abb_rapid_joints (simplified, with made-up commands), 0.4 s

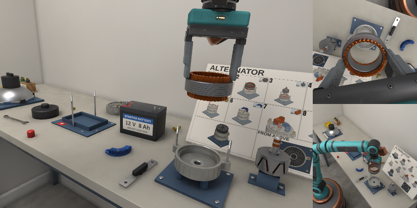R joints 35 7 74 0 99 -77, 597 -381 268, 0 0 -100, -67 74 0, 87. Base. Camera 214 -583 318, 71 65 -29, 69 -72 5
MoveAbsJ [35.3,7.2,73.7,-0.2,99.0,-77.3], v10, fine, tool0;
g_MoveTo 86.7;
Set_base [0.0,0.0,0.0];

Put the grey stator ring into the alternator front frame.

MoveAbsJ [35.4,5.7,86.3,-0.2,87.9,-77.3], v300, fine, tool0;
g_MoveTo 76.6;
